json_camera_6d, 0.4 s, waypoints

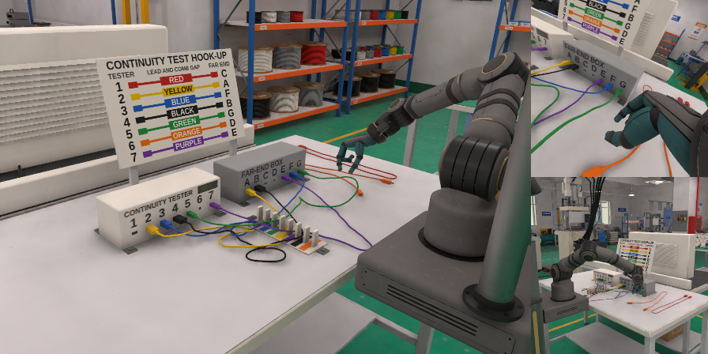R 228 -24 1320, -29 96 0, -79 -24 56, 11, tips 12 23 105, 13 56 105, 6 36 62. Base. Camera 525, 3 -93 -37
{"arm": {"position": [0.228, -0.024, 1.320], "rotation": [-0.534, -0.167, -0.829, -0.793, -0.241, 0.559], "gripper": 0.011, "thumb": [0.012, 0.023, 0.105], "index": [0.013, 0.056, 0.105], "middle": [0.006, 0.036, 0.062]}, "base": [0.000, 0.000, 0.000]}

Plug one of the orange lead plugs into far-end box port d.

{"arm": {"position": [0.258, -0.018, 1.314], "rotation": [-0.059, -0.079, -0.995, -0.996, -0.060, 0.063], "gripper": 0.011, "thumb": [0.013, 0.023, 0.104], "index": [0.013, 0.056, 0.105], "middle": [0.006, 0.036, 0.061]}, "base": [0.000, 0.000, 0.000]}
